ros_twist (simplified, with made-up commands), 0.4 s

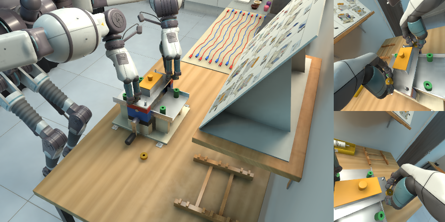R 668 -94 973, 1 0 -100, 73 -69 0, 22, tips 20 38 152, 35 79 154, 9 82 154. L 728 93 973, -2 0 -100, -71 70 2, 21, tips 20 -39 152, 34 -81 154, 8 -81 153. Base. Camera 1121 -715 1607, -32 65 -68, 89 45 1

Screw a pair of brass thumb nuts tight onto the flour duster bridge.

right_twist: {linear: {x: -0.001, y: -0.003, z: 0.001}, angular: {x: 0.00, y: 0.01, z: 1.66}}
right_gripper: {position: 0.022}
right_thumb: {thumb_x: 0.000, thumb_y: 0.000, thumb_z: 0.000}
right_index: {index_x: 0.000, index_y: 0.000, index_z: 0.000}
right_middle: {middle_x: 0.000, middle_y: -0.003, middle_z: 0.000}
left_twist: {linear: {x: 0.000, y: -0.002, z: 0.002}, angular: {x: 0.00, y: -0.02, z: 1.66}}
left_gripper: {position: 0.025}
left_thumb: {thumb_x: 0.001, thumb_y: 0.013, thumb_z: 0.004}
left_index: {index_x: 0.000, index_y: -0.008, index_z: 0.003}
left_middle: {middle_x: 0.005, middle_y: -0.009, middle_z: 0.003}
cmd_vel: {linear: {x: 0.000, y: 0.000}, angular: {z: 0.000}}
